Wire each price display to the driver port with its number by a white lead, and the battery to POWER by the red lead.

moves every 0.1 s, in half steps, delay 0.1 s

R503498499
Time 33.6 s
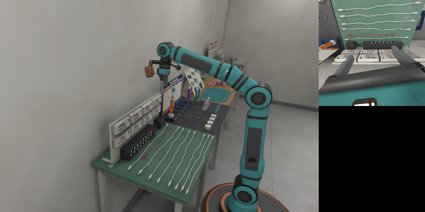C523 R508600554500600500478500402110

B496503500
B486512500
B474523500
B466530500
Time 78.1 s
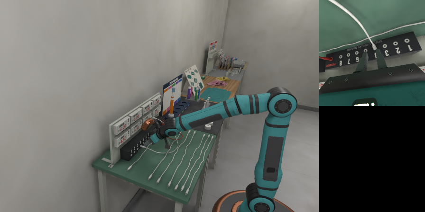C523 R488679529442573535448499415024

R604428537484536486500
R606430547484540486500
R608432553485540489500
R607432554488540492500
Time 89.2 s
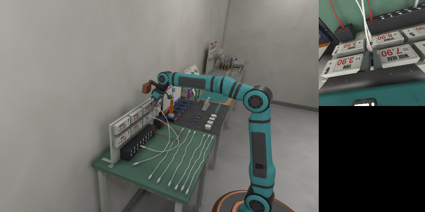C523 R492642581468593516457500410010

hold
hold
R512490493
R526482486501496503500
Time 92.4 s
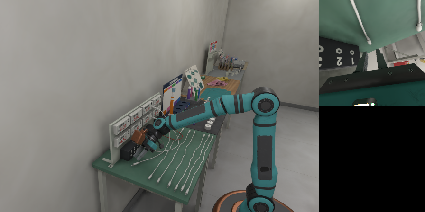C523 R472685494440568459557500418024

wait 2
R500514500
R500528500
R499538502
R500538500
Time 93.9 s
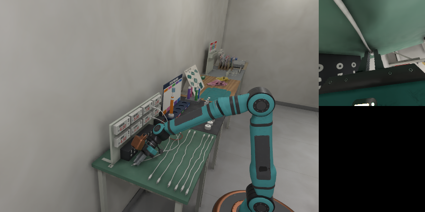C523 R471694494439568459556500417010

R501496498
R503478499
R504454497
R508422497
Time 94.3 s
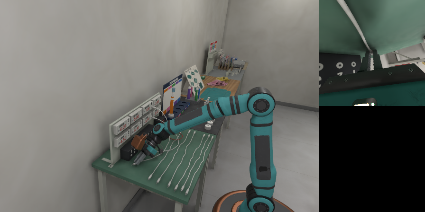C523 R471692494439568459556500417009

R509400495500504500500
R511384496500510500500
R511380501500518500500
R521406521500528500500
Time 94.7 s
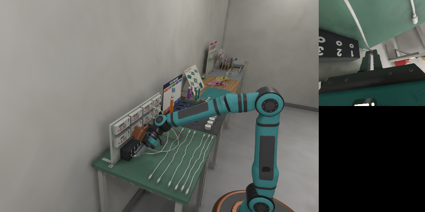C523 R473674493438568462552500414009

R533442548502536501500
R546484577502544501500
R553510595502546501500
R558528607500546500500
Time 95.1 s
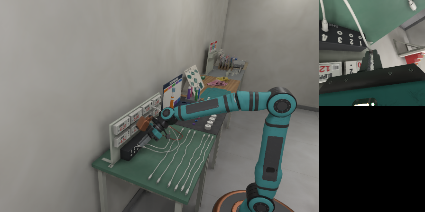C523 R479668504430568478530500405009

R562536613500546500500
R564540614500548500500
R566542615502548501500
R564542614503548499500
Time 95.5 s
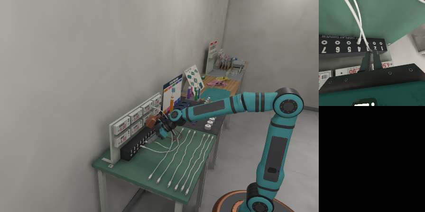C523 R488673521427568494507499400009

R563540615503546499500
R562540613503546499500
R559540609501544498500
R553536600501542498500
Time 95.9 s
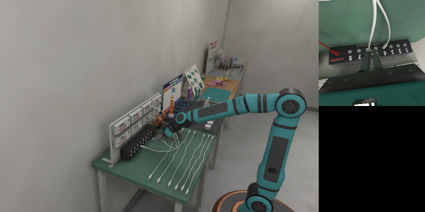C523 R500681543429568517477500403009

R541534587501536498500
R513528568502528501500
R486520549502520501500
R470514532
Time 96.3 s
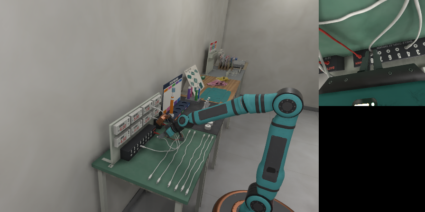C523 R504686555433568529460500408009

R468510522
R479506512
hold
hold
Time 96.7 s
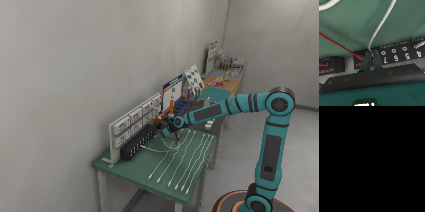C523 R499688559434568531457500410009

R501496498
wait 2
R497498501
R492498503
R489498504
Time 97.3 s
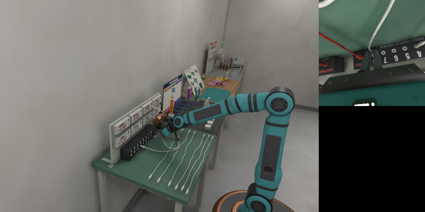C523 R499688559434568531457500409009

R489498504
R488498503
R484498506
R478498510
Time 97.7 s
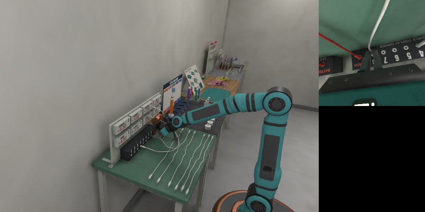C523 R497688560434568531457500410009

R474496512
R470496512
R470496512
R473498511
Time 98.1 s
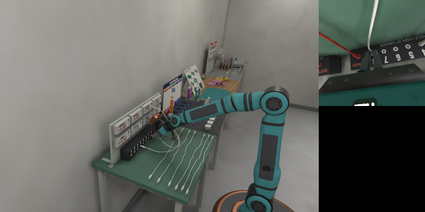C523 R494688561435570530457500409010

R481496509
R489496504
R499496497
R502496496
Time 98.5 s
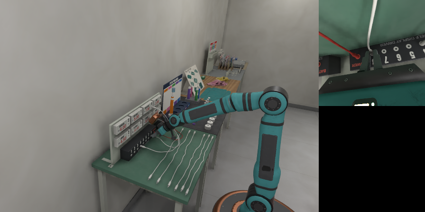C523 R494688561435570530457500409009

hold
R501496498
hold
hold
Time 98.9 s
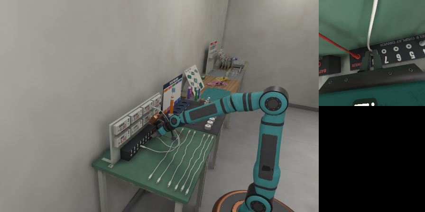C523 R494688561434569531457500410009

R501496498502500501515
hold
hold
hold
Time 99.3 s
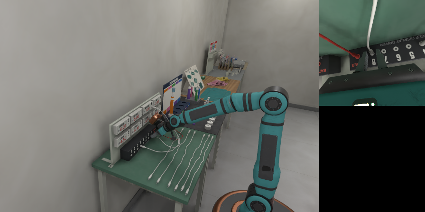C523 R494688561434568531457501410024

R504494497
R513482491500496500500
R527468480500492500500
R544456459500484500500
R554454432500476500500
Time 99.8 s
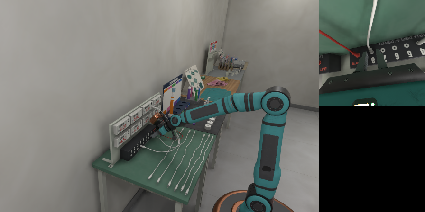C523 R496685559433568530460501408024

R555462406500466500500
R552474388500458500500
R548486379499454502500
R545492375497454501500
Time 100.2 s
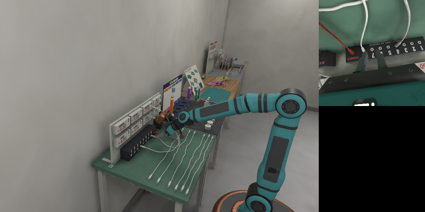C523 R504679546429568518476501403024

R545496375498454499500
R546496373498452499500
R544498373498452499500
R544496373498452499500
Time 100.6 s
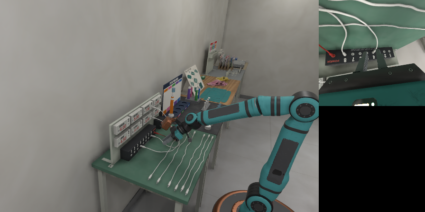C523 R513679522427568496506501400024

R545498375498454499500
R545496375500452500500
R545498375498452499500
R546498373498452499500
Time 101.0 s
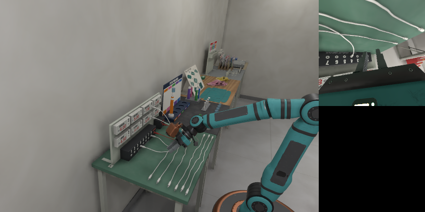C523 R520678501431568476533501406024

R546498373498454499500
R548498374498454499500
R548498374498452499500
R547498376498452499500
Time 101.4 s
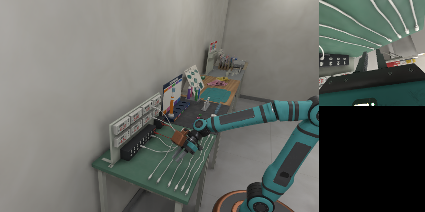C523 R527678479440568458557501418024

R547498376498452499500
R545498380498454499500
R543500390499456497500
R539504403499460497500
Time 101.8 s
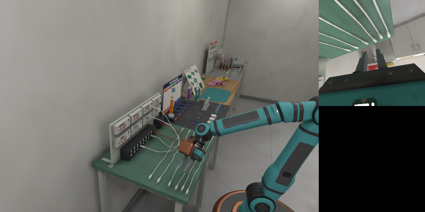C523 R535678458453568444578501437024

R531512424500466500500
R523522442498472499500
R513534467498480499500
R507538485498486499500
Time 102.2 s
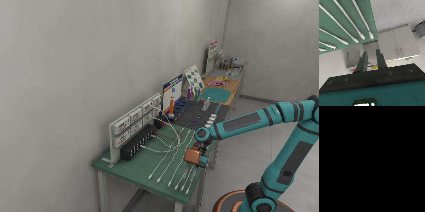C523 R540680445466568436588500453024

R504528497
hold
hold
hold
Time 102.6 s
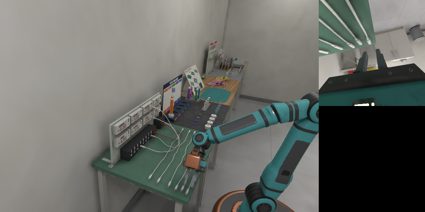C523 R540685444469568434590500457024

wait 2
R500514500500500500496
R500528500
R500540500
R502540501
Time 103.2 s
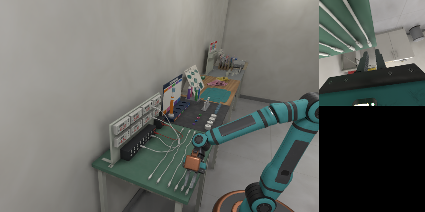C523 R540689444469568434590500457020

R502534501
R502526501
R502514501
hold
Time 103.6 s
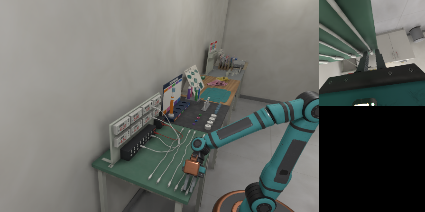C523 R540694444469568434590500457020

hold
R500502500503500499480
hold
hold
hold
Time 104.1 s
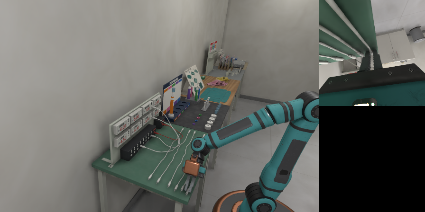C523 R540694444469568434590500457009

R503498499500502500500
R503480499500504500500
R504456500500510500500
R505424503500516500500
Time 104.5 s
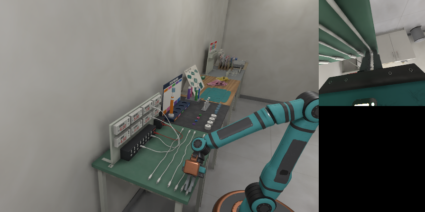C523 R540692444468568435589500455009

R507404508500522500500
R508388517502528501500
R508382530501534503500
R502394547499540502500
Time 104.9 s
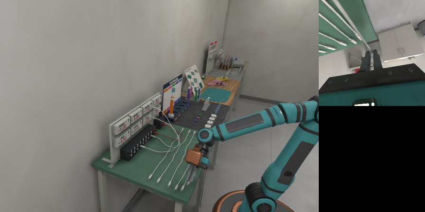C523 R541674447458569441581500442009

R492418565499544502500
R478452585500546500500
R468480598502546501500
R459506611502546501500
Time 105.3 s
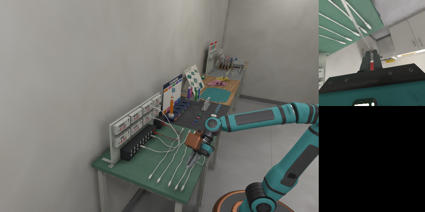C523 R538664460444568453564500423009

R453522619502546501500
R449530624502546501500
R448534626502546501500
R450534627502546501500
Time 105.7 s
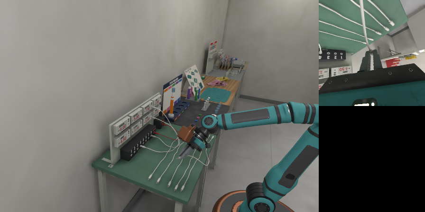C523 R531667478434568468544500410009

R450536627502546501500
R450534627502546501500
R450534627503546499500
R451534625503546499500
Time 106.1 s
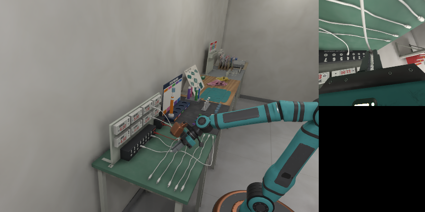C523 R521673502428568489515500401009

R451534625502546501500
R451536625502546501500
R451534625502546501500
R451534623502544501500
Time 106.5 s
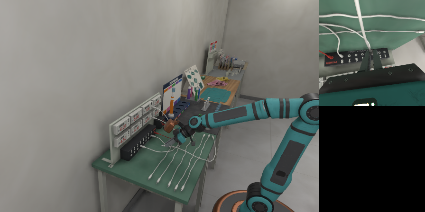C523 R512679524427568509488500401009

R452532617502542501500
R455530605502540501500
R457526592502536501500
R456522570500526500500
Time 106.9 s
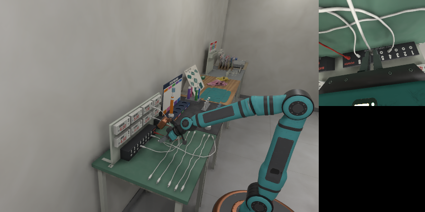C523 R504684543431568526465500406009

R454518551500518500500
R456514533
R463510522
R477506511
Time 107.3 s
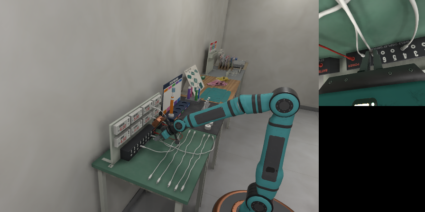C523 R497687550434568531457500410009

hold
hold
hold
R497498501502504501500
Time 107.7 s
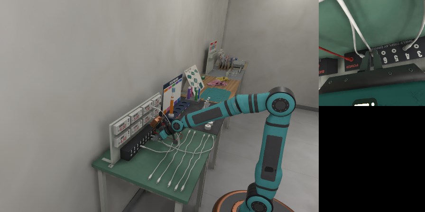C523 R495688551434568531457500410009

R492496503502506501500
R489496504
R489496506
R488498507
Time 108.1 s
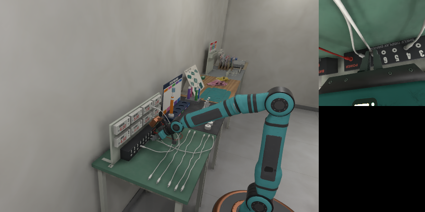C523 R494688551434568533455500411009

R483498508
R480498510
R474498512
R472498513
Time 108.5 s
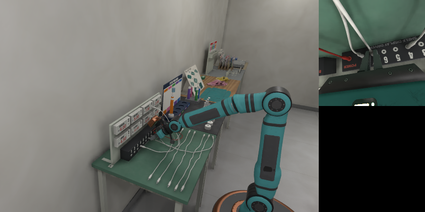C523 R491688553435568533455500411009

R472498513
R477498511
R480496510
R489496504
